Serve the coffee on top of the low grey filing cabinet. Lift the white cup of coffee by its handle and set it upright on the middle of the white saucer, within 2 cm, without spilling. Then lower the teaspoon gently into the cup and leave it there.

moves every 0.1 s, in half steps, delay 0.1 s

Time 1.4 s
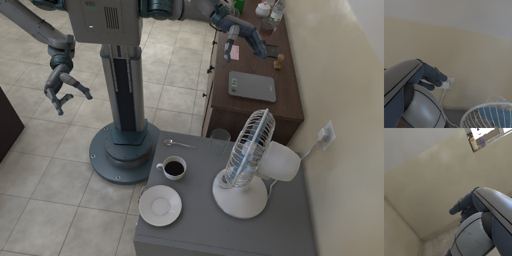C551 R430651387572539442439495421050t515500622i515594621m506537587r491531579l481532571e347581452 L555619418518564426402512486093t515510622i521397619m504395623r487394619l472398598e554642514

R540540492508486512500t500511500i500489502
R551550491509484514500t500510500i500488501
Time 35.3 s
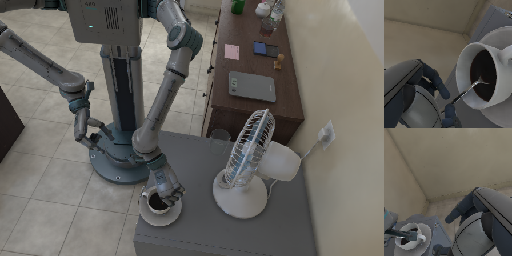C551 R449683375578557475465507407020t514521622i515575623m506536587r491532578l482532570e354607434 L511711347559580507490499599000t518468605i520441605m507468574r492471567l482469559e508619433

Li499498500m500497508r499498505
Lt500499500m500499503r500499503l500499505
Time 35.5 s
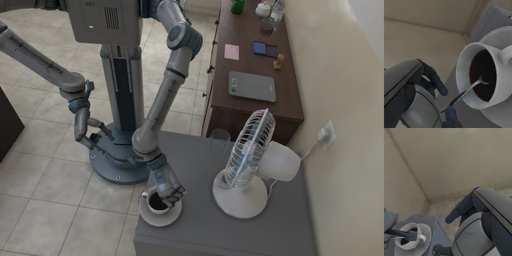C551 R449683375578557475465507407020t514521622i515575623m506536587r491532578l482532570e354607434 L511711347559580507490499599006t518471604i518434605m507466581r492470571l482469563e508619433

Lm500499503r500499503
Lm500499502r500500502l500499502
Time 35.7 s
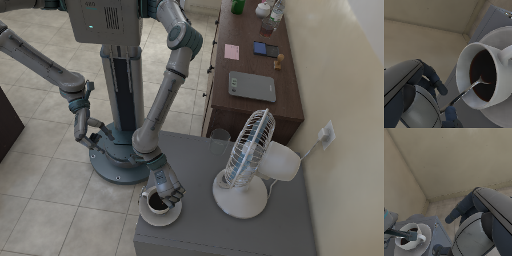C551 R449683375578557475465507407020t514521622i515575623m506536587r491532578l482532570e354607434 L511711347559580507490499599006t518470604i518434605m507465585r491469575l482468567e508619433

Ll500499502
Lr500500502l500499502
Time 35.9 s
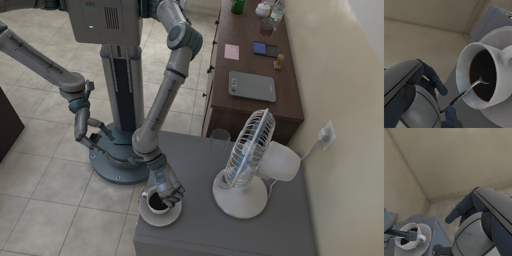C551 R449683375578557475465507407020t514521622i515575623m506536587r491532578l482532570e354607434 L511711347559580507490499599006t518470604i518434605m507465586r492469576l482468568e508619433

hold
Lt499506501i499494500
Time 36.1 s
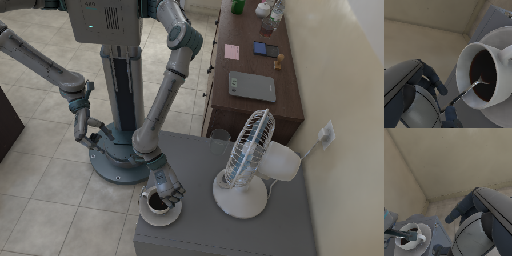C551 R449683375578557475465507407020t514521622i515575623m506536587r491532578l482532570e354607434 L511711347559580507490499599006t518470604i518434605m507464586r491469577l482468569e508619433

L493490499t499512503i499489500l500500501e502500499
L486480498
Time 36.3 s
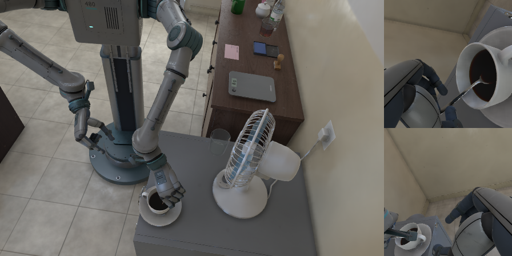C551 R449683375578557475465507407020t514521622i515575623m506536587r491532578l482532570e354607434 L511711347559580507490499599008t518471604i518433605m507464586r492469578l482467570e508619433

L478470499t499506501
L471462500
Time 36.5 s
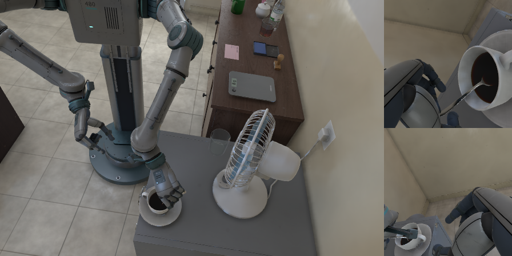C551 R450683375578557475465507407020t514521622i515575623m506536587r491532578l482532570e354607434 L509709346559580507490499599020t517480607i517425605m507464586r492469578l482467570e508618433

L470454507
L471452518t500500499
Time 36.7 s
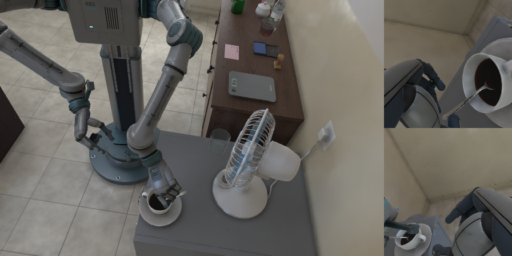C551 R449683375578557475465507407020t514521622i515575623m506536587r491532578l482532570e354607434 L506705346559581507490499599023t516481607i517423605m507464586r492469578l482467570e508615433

L474448534
L478448548
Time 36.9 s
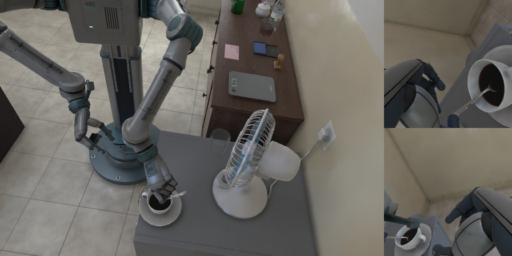C551 R449683375578557475465507407020t514521622i515575623m506536587r491532578l482532570e354607434 L503700348559580507490499599023t516481606i517423605m507464586r492469578l482467570e508611434

L483448559
L487450566
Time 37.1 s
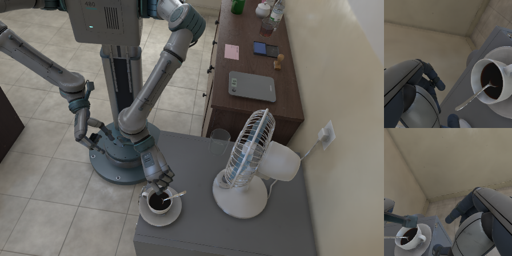C551 R449683375578557475465507407020t514521622i515575623m506536587r491532578l482532570e354607434 L501694353559580507490499599022t516481606i517423605m507464586r492469578l482467570e509605436

R500500500498500501500 L489454565e526452532
L491462555
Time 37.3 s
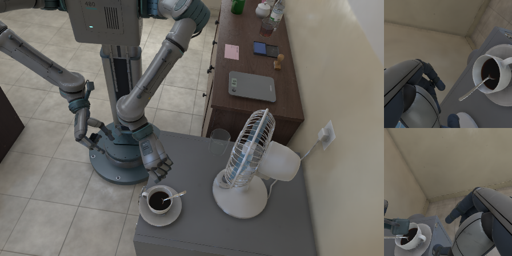C551 R449683375578557475465507407020t514521622i515575623m506536587r491532578l482532570e354607434 L499688360559580507490499599022t516481606i517423605m507464586r492469578l482467570e512598440

R500500500500500500500 L493472541
L495484527
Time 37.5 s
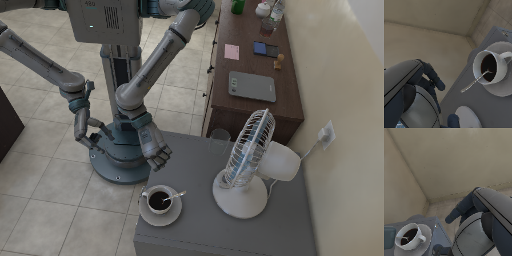C551 R449682375578557474465506407020t514521622i515575623m506536587r491532578l482532570e355607434 L498684366559581507490499599022t516481606i517423605m507464586r492469578l482467570e515594443

L497492512
hold
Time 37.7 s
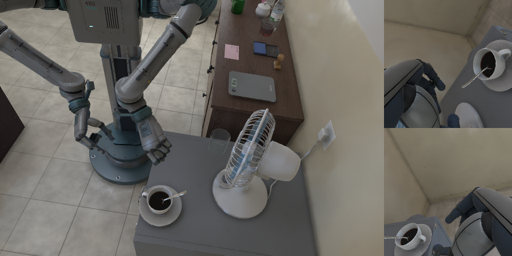C551 R449682375578557474465506407020t514521622i515575623m506536587r491532578l482532570e354607434 L498682370559581507490499599022t516481606i517423605m507464586r492469578l482467570e516592445

hold
hold
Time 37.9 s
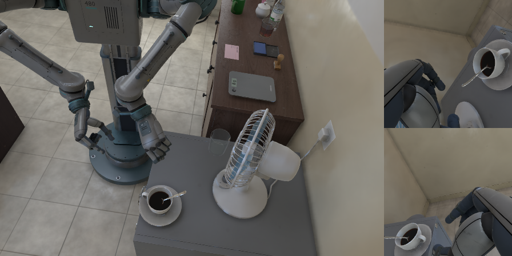C551 R449682375578557474465506407020t514521622i515575623m506536587r491532578l482532570e354607434 L498682370559580507489499599022t516481606i517423605m507464586r492469578l482467570e516591445

hold
L500500500
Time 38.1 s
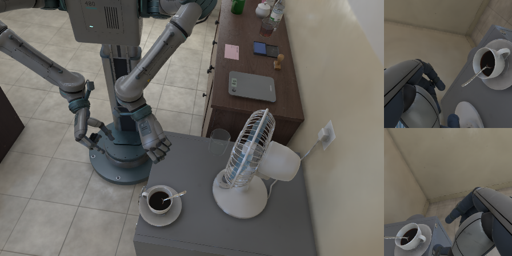C551 R449682375578557474465506407020t514521622i515575623m506536587r491532578l482532570e354607434 L498682370559580507489499599022t516481606i517423605m507464586r492469578l482467570e516591445

hold
hold
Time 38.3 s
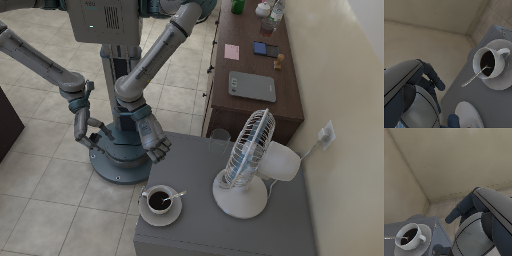C551 R449682375578557474465506407020t514521622i515575623m506536587r491532578l482532570e354607434 L498682370559580507489499599022t516481606i517423605m507464586r492469578l482467570e516591445

hold
hold
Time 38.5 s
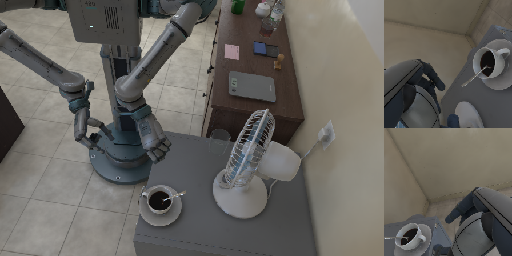C551 R449682375578557474465506407020t514521622i515575623m506536587r491532578l482532570e354607434 L498682370559580507489499599022t516481606i517423605m507464586r492469578l482467570e516591445

hold
hold
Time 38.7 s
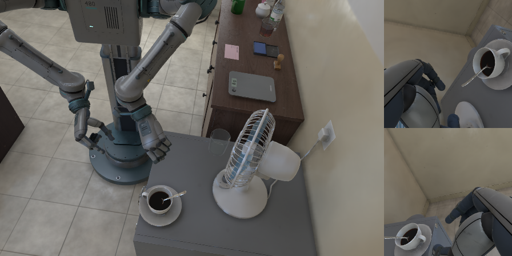C551 R449682375578557474465506407020t514521622i515575623m506536587r491532578l482532570e354607434 L498682370559580507489499599022t516481606i517423605m507464586r492469578l482467570e516591445

hold
hold
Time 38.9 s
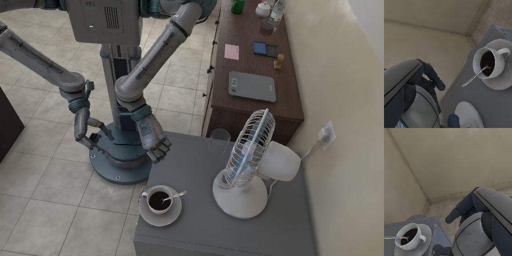C551 R449682375578557474465506407020t514521622i515575623m506536587r491532578l482532570e354607434 L498682370559580507489499599022t516481606i517423605m507464586r492469578l482467570e516591445

hold
hold
